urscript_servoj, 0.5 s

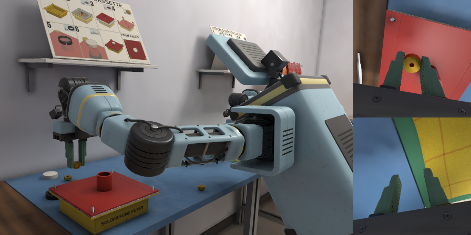R joints 132 51 -88 130 -80 94 -96, 397 -199 91, 0 -1 -100, -9 -100 1, 35. L joints 120 80 -65 84 87 -111 3, 451 590 147, 0 0 -100, 0 -100 0, 24. Torso joints 306. Base. Camera -293 997 410, 66 -74 -15, -74 -67 4
servoj([2.3036, 0.8929, -1.5277, 2.2621, -1.3967, 1.6415, -1.6789]) # right
rq_move(173) # right
servoj([2.0859, 1.4023, -1.1298, 1.4713, 1.5178, -1.9431, 0.0610]) # left
rq_move(198) # left
set_torso([0.306])
set_base([0.000, 0.000, 0.0000])

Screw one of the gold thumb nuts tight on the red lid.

servoj([2.0407, 1.6207, -1.1098, 1.6024, 1.5848, -1.9216, -0.0100]) # left
rq_move(212) # left
